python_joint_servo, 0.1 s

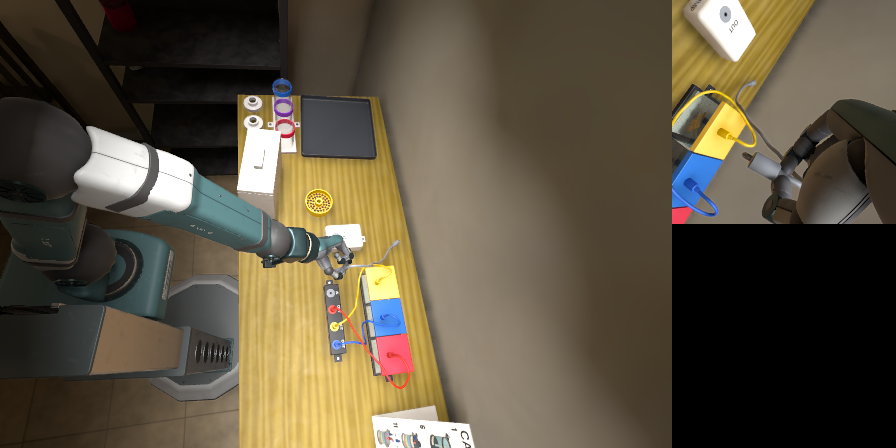R joints 87 16 132 -21 -80, 58 -522 1079, -56 -61 -56, 82 -52 -25, 0, tips 18 37 106, 19 53 107, 7 45 63. Torso joints 718. Base. Camera -133 -382 1818, 39 -14 -91, -4 -99 14
arm.servo_j([1.515, 0.273, 2.311, -0.367, -1.401])
arm.gripper.move(0.000)
arm.move_thumb(0.018, 0.037, 0.106)
arm.move_index(0.019, 0.053, 0.107)
arm.move_middle(0.007, 0.045, 0.063)
torso.move(0.718)
base.move(0.000, 0.000, 0.000)

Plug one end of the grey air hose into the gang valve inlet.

arm.servo_j([1.467, 0.181, 2.276, -0.250, -1.454])
arm.move_thumb(0.020, 0.054, 0.096)
arm.move_index(0.023, 0.037, 0.097)
arm.move_middle(0.007, 0.044, 0.063)
